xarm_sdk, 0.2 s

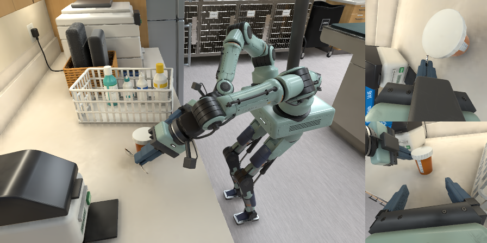R 493 323 36, 83 44 -35, 47 -88 0, 94. L 616 453 51, 77 -12 -62, -64 -18 -75, 5. Camera 602 943 489, -17 -82 -55, -98 20 1
right.set_servo_cartesian([493.1, 323.2, 36.0, -179.6, -69.7, 27.8])
right.set_gripper_position(850)
left.set_servo_cartesian([616.4, 452.8, 51.2, -129.8, -12.7, -88.5])
left.set_gripper_position(49)

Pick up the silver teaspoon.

right.set_servo_cartesian([493.2, 323.1, 35.9, -179.6, -69.7, 27.8])
left.set_servo_cartesian([612.3, 450.9, 50.8, -130.7, -13.1, -88.6])
left.set_gripper_position(0)
